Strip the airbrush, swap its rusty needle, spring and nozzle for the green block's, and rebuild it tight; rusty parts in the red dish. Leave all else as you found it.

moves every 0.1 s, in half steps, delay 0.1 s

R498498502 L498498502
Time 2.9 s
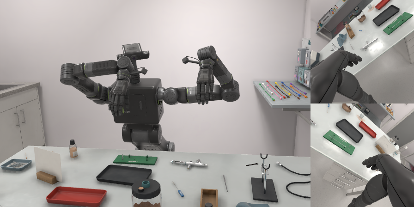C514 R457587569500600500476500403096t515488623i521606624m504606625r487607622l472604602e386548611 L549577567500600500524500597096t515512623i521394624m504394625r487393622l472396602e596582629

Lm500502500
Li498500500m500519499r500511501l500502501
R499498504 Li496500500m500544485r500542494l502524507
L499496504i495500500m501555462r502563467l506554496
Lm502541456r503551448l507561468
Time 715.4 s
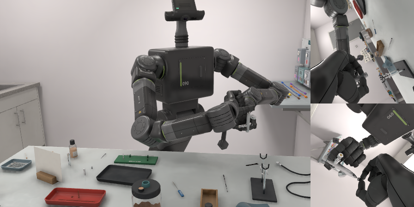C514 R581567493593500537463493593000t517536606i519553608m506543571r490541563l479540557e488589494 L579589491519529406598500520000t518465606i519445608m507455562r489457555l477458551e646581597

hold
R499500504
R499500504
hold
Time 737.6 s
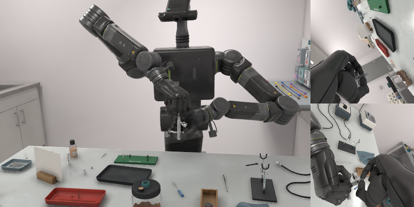C514 R516573481502600496577496436000t518536606i519554608m507544568r490541560l479540555e443485538 L514589479463522410593500462000t518465606i519445608m507455562r489457555l477458551e628585534

R499498503500536500500e544470516
R499498503500536500500e527484508
R498498501500538500500e511498500
R499498503497544499500e494510487
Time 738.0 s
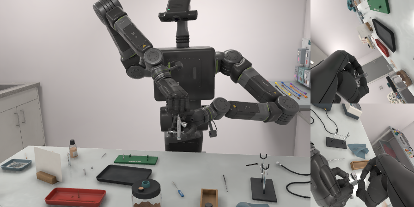C514 R516573481500600496557496418000t518536606i519554608m507544568r490541560l479540555e453477541 L514589479463522410593500462000t518465606i519445608m507455562r489457555l477458551e628585534

R499498503497558499500e489524476
R499498503497568499500e496530467
R499500503497572499500e509534461
R500498504497572499500e527528462
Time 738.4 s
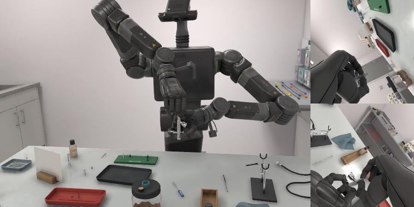C514 R515573481499600494522495403000t518536606i519554608m507544568r490541560l479540555e452481537 L514589479463522410593500462000t518465606i519445608m507455562r489457555l477458551e628585534

R500498504498574501500e537530460
R500498504498568501500e534536459
R500500504500556500500e525542458
R499498503500540500500e514536468
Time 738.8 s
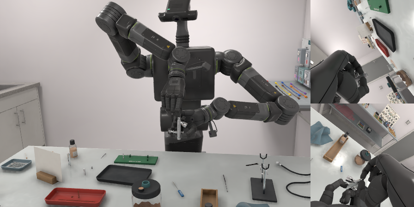C514 R515573481496600494472493404000t518536606i519554608m507544568r490541560l479540555e458487529 L515589479463522410593500462000t518465606i519445608m507455562r489457555l477458551e628585534

R499498503
hold
R497498503500500500500
hold
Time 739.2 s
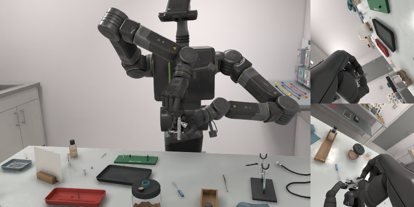C514 R515573481495600494455493411000t518536606i519554608m507544568r490541560l479540555e460492525 L514589479463522410593500462000t518465606i519445608m507455562r489457555l477458551e628585534

hold
hold
hold
R498498501
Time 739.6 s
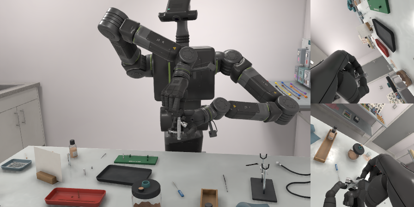C514 R515573481495600494455493411000t518536606i519554608m507544568r490541560l479540555e460492525 L515589479463522410593500462000t518465606i519445608m507455562r489457555l477458551e628585534

R498498501
hold
hold
R499498503500498500500t501501499i500498499
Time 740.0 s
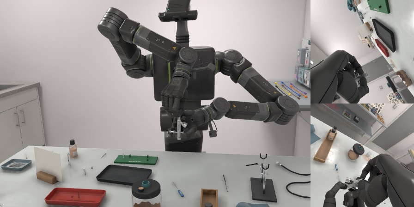C514 R515573481495600494455493411000t518536606i519554608m507544568r490541560l479540555e460492525 L514589479463522410593500462000t518465606i519445608m507455562r489457555l477458551e628585534

R499498503500494500500t500501500i500499500
R499498503500482500500t500499500i500501500
R499498503500466500500t500498500i500502500
R499498503500444500500t500497500i500503500
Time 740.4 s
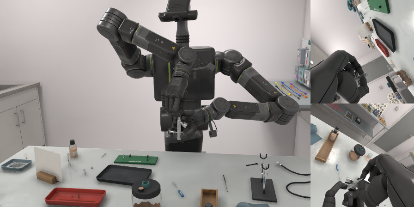C514 R515573481496600494460493408000t518535606i519554608m507544568r490541560l479540555e458492525 L515589479463522410593500462000t518465606i519445608m507455562r489457555l477458551e628585534

R498498501502422499500t500497500i500503500e419516519
R497498499502406499500t500496501i499507500m500500502r500500502l500500502
R497498499502400499500t500498500m500500504r500499503l500499502e405532527
R498498501500410500500m500500505l500499504
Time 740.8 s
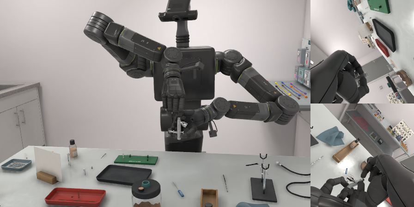C514 R516573481498600494511494401004t518532606i519559608m507544568r490541561l479540555e443496529 L515589479463522410593500462000t518465606i519445608m507455562r489457555l477458551e628585534

R501498502500422500500m500500504r500499503e452516521
R503498501502428499500r500500502
R504496500502432499500r500500502
R504496500500432500500m499500501l501500501e460582483
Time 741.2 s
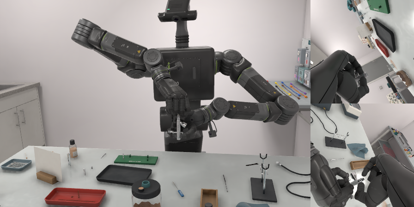C514 R515573481501600495564496423007t518531606i518563608m507544573r490540565l478539559e431500533 L514589479463522410593500462000t518465606i519445608m507455562r489457555l477458551e628585534

R502498499500432500500e463606475
R498500501500426500500m500500501e479624468
R501500502500416500500e502616464
R502500504503410501500
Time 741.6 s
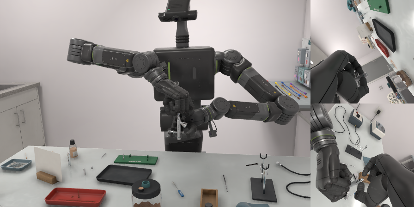C514 R516573480503600497593496463007t518531606i518563608m506544574r490540566l479539560e425520528 L514589479463522410593500462000t518465606i519445608m507455562r489457555l477458551e628585534

R504498505503402501500
R506496504501394502500
R506498504500390500500 Lt501480488i505520482
R504498505501392502500e604504454 Le502500499
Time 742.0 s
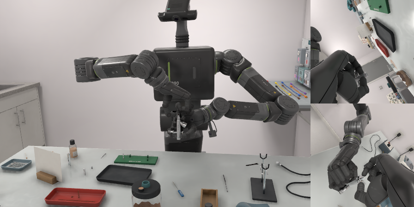C514 R516573481503600501595496530007t518531606i518563608m506544574r490540566l479539560e435534519 L514589479463522410593500462000t518465606i519445608m507455562r489457555l477458551e628585534

R502500505501392502500e612488461
R502496505501398502500
R501496506501412502500
R500498504499424503500e580472489
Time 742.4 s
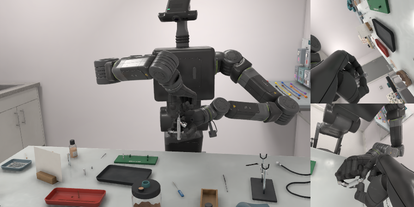C514 R517573481502600505548495587007t518531606i518563608m506544574r490540566l479539560e456534511 L514589479463522410593500462000t518465606i519445608m507455562r489457555l477458551e628585534

R500500504500430504500e573432503
R497496503499436503500e573412507
R496496502499446503500e562424516
R496496502498470501500
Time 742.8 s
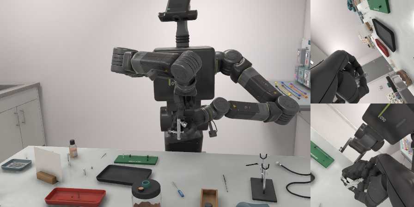C514 R517573482498600506499494600007t518531606i518563608m506544574r490540566l479539560e471523510 L514589479463522410593500462000t518465606i519445608m507455562r489457555l477458551e628585534

hold
R496500502500498500500
hold
Rt500501500i500499500
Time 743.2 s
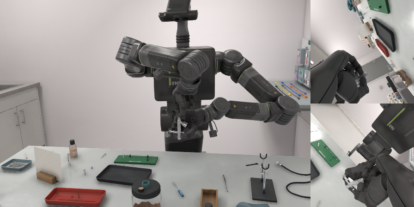C514 R517573482497600505486495599007t518531606i518563608m506544574r490540566l479539560e476518511 L515589479463522410593500462000t518465606i519445608m507455562r489457555l477458551e628585534

Rt500505500i500495500
hold
Ri500495500
Ri501495500
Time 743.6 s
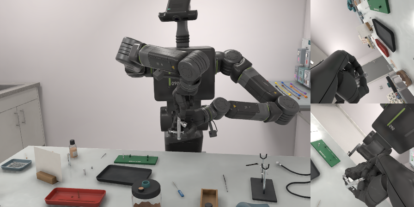C514 R517573482497600505486495599002t518534606i518559608m507544574r490540566l479539560e476518511 L515589479463522410593500462000t518465606i519445608m507455562r489457555l477458551e628585534

R499500503501502497500t500501500i501495500
R499500503501504497500t500501500i501495499
R499498503500506500500t500498500i500499499
R497498503500508500500t500501498i500498498m500500498r500500498l500500498
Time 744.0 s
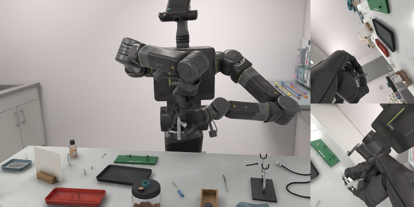C514 R517573482498600506487494599000t518536606i519555608m507544574r490540566l479539560e475519511 L515589479463522410593500462000t518465606i519445608m507455562r489457555l477458551e628585534

R499498503500518500500m500500497r500500497l500500497e492496501
R498498501500530500500t500503499i500498499m500500497
R498498501498548501500m500500497r500500497l501500497
R496498502497562499500m500500497r500501498l501501498e436512500
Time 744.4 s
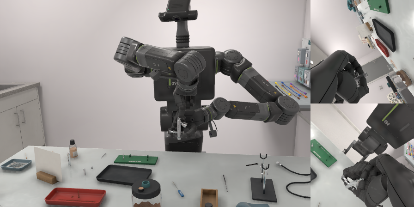C514 R517573482498600506500494600000t518536605i519554607m507544572r490540563l479539557e473518511 L515589479463522410593500462000t518465606i519445608m507455562r489457555l477458551e628585534

R496498502499570498500m500500497r500501498e420524502
R496498500499572498500m500500497l500501499e416530507
R497498499499574498500r500501499
R498498501497574499500e416520518
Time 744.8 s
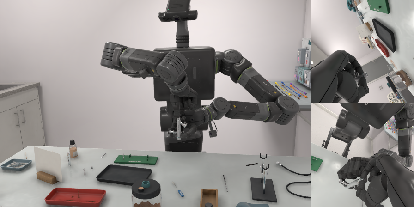C514 R517573481501600505545495589000t517536606i519554608m507544568r490541561l479540555e459522512 L514589479463522410593500462000t518465606i519445608m507455562r489457555l477458551e628585534

R499498503497572499500
R498498501499572498500
R498498501499574498500e432480534
R498498501499572498500
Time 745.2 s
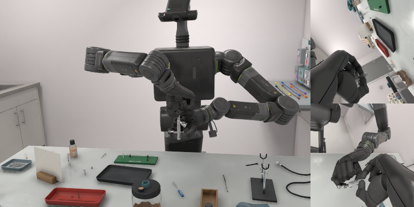C514 R517573481503600502584496554000t517536606i519554608m507544567r490541560l479540555e442524517 L514589479463522410593500462000t518465606i519445608m507455562r489457555l477458551e628585534

R496498502499572498500
R498498501499574498500e454462540
R499498503497572499500
R499498503497572499500
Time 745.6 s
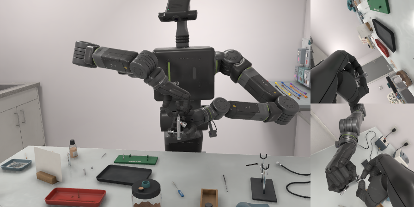C514 R516573481505600500600496505000t517536606i519554608m507544567r490541560l479540555e431517524 L514589479463522410593500462000t518465606i519445608m507455562r489457555l477458551e628585534

R499498503499572498500e504418538
R501498502500574500500
R501498502500564500500
R502498504497550499500
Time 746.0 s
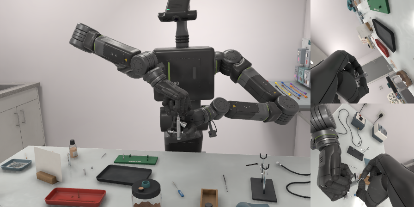C514 R516573480504600497589495455000t517536606i519554608m507544567r490541560l479540555e431500533 L514589479463522410593500462000t518465606i519445608m507455562r489457555l477458551e628585534

R502498504499540498500
R499498503500536500500e588422531
R498498501500536500500e569448522
R499498503500536500500e543470514
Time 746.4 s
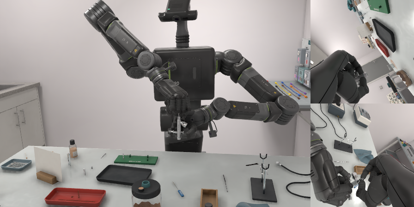C514 R516573481503600495571494430000t517536606i519554608m507544567r490541560l479540555e447481539 L514589479463522410593500462000t518465606i519445608m507455562r489457555l477458551e628585534

R499498503500536500500e516492502
R499498503500538500500e497508493
R499498503497546499500e486522482
R499498503497560499500e488530473
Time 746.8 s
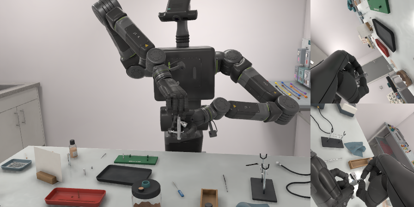C514 R516573481501600495550495414000t517536606i519554608m507544567r490541560l479540555e452478541 L514589479463522410593500462000t518465606i519445608m507455562r489457555l477458551e628585534

R499498503497570499500e501534462
R501498502500572500500e520530461
R502498504500574500500
R502500505500574500500e557512470
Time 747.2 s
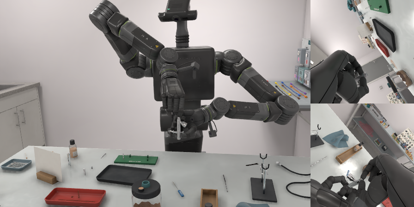C514 R515573481499600493507493400000t517536606i519554608m507544567r490541560l479540555e451484534 L514589479463522410593500462000t518465606i519445608m507455562r489457555l477458551e628585534

R502498505498566501500e541526464
R500500504500554500500t501503499i500498500r500500499e522540462
R497500503500536500500e512530473
R497500503500516500500
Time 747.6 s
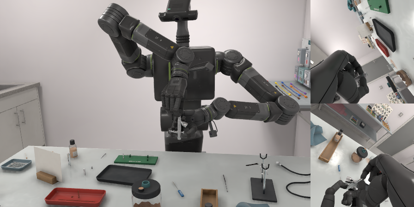C514 R516573481496600494462492408000t517536606i519554608m507544567r490541560l479540555e460489527 L515589479463522410593500462000t518465606i519445608m507455562r489457555l477458551e628585534

Rt501502499
hold
Rm500500501r500500501
hold
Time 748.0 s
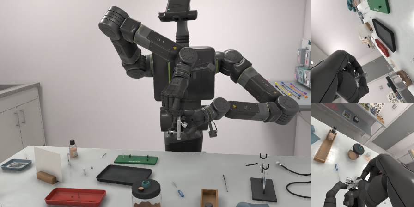C514 R515573481496600494455492411000t518536606i519554608m507544567r490541560l479540555e461491526 L514589479463522410593500462000t518465606i519445608m507455562r489457555l477458551e628585534

hold
Rt500501500i500499500e494506496
R497498503500498500500t500499500i500501500m500500499r500500499
R497498503500486500500e473520492
R497498503500472500500t500498500i500502500
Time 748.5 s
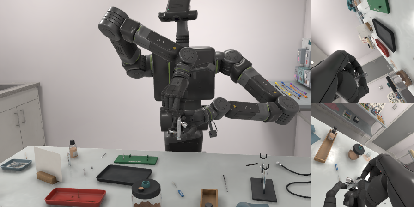C514 R515573481495600494456493411000t518536606i519555609m507544568r490541560l479540555e460491525 L515589479463522410593500462000t518465606i519445608m507455562r489457555l477458551e628585534

R496500502500452500500t500497501i500502500
R497498499502432499500t500496501i499504500
R498498501502412499500t500496500i499507499m500500503r500500502l500500502
R500498500502400499500t500498499m500500505l500499503e398534527
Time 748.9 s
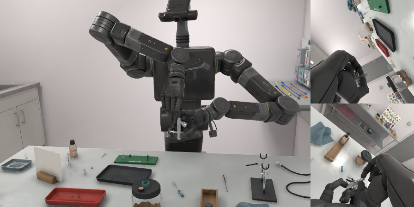C514 R515573481497600494486493401003t517533607i518557609m507544567r490541560l479540555e449495526 L515589479463522410593500462000t518465606i519445608m507455562r489457555l477458551e628585534

R500498500500404500500m499500506l501498503
R500498500500416500500i500501500r500500502l501499503e438526523
R500498500502426499500t500500501l500500502
R502496499502430499500m500500501r500500502
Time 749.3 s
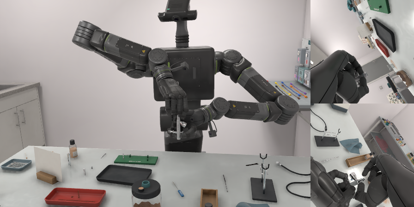C514 R515573481501600494550495414008t517531606i518563608m506544573r490541562l479539558e432502531 L514589479463522410593500462000t518465606i519445608m507455562r489457555l477458551e628585534

R504496498499432498500r500500502e467556495
R503496501499432498500m500500501e470584482
R501498502500428500500r500500502e480604474
R501500502500422500500r500499501
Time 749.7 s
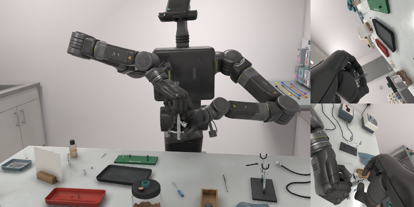C514 R516573481504600496585495448008t517531607i518564608m506543574r490541565l478539559e425513530 L514589479463522410593500462000t518465606i519445608m507455562r489457555l477458551e628585534

R501500502501414502500
R504498505501406502500
R507498506500398500500
R506498504500392500500e585530449
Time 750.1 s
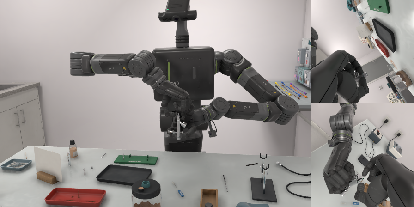C514 R516573481504600500600496504008t518531607i518564608m506543574r490540566l478539559e429529523 L514589479463522410593500462000t518465606i519445608m507455562r489457555l477458551e628585534

R504498505500390500500
R502498505501392502500e611500455
R502500505501394502500
R502498505499404503500
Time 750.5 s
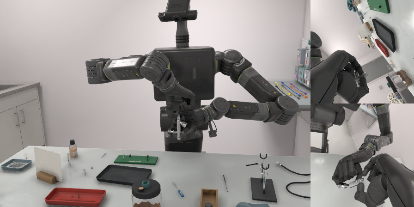C514 R517573481504600504569494572008t518531607i518564608m506543574r490540566l478539559e448533513 L514589479463522410593500462000t518465606i519445608m507455562r489457555l477458551e628585534

R500498504500418504500e591484484
R498498505500428504500e578450494
R498498505499432503500e572422505
R497498503498440501500e567420512
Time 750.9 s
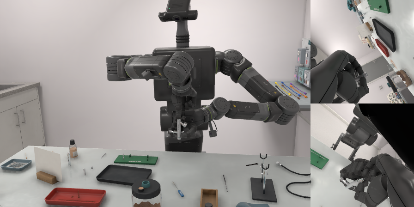C514 R517573482500600506514494599008t518531607i518564608m506543574r490540566l478539559e466529510 L515589479463522410593500462000t518465606i519445608m507455562r489457555l477458551e628585534

R496496502498464501500
R498496501498486501500e519482505
hold
R496498502500500500500
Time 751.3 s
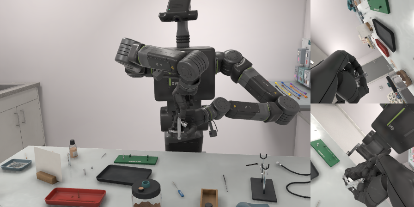C514 R517573482498600505486495599008t518531607i518564608m506543574r490540566l478539559e475519511 L515589480463522410593500462000t518465606i519445608m507455562r489457555l477458551e628585534

hold
Rt500505500i500495500
hold
Ri501495500
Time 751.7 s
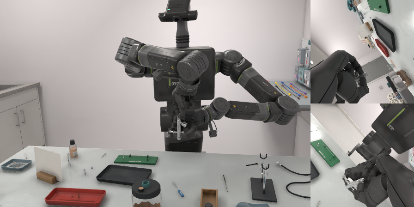C514 R517573482498600505486494599007t518531607i518563608m506543574r490540566l478539559e475518511 L514589479463522410593500462000t518465606i519445608m507455562r489457555l477458551e628585534

Ri501495500
Ri501495500
R499500503500502500500t500501500i500495500
R499498503500506500500t500502499i500495499
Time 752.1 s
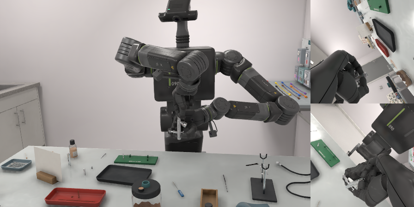C514 R517573482498600505486494599000t517536607i519556608m506544574r490540566l478539559e475518511 L515589479463522410593500462000t518465606i519445608m507455562r489457555l477458551e628585534

R499498503500508500500t500500499i500498499
R498498501499514498500t500501498i500498498m500500497r500501498l501500498
R498498501499526498500t501502498i501497498r500500497
R498498501500540500500t501503499m500500497l501500497
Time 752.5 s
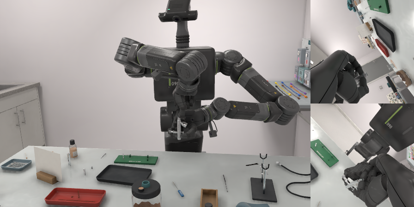C514 R517573482498600505492494600000t517535606i519554608m506543573r490540565l479539559e474519511 L515589479463522410593500462000t518465606i519445608m507455562r489457555l477458551e628585534

R496498502500556500500m500500497r500500497
R496498502499570498500m500500497l500501498e426516502
R496498502499574498500
R496500500497572499500t500502499r499501499e417522510
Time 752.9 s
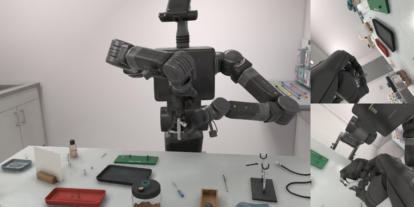C514 R517573482500600505530495595000t518536606i519554608m506544569r491540562l479539556e464520512 L515589479463522410593500462000t518465606i519445608m507455562r489457555l477458551e628585534

R498498501497572499500e417524515
R498498501499572498500l500500499
R498498501499574498500m500500499r500501499
R498498501499572498500
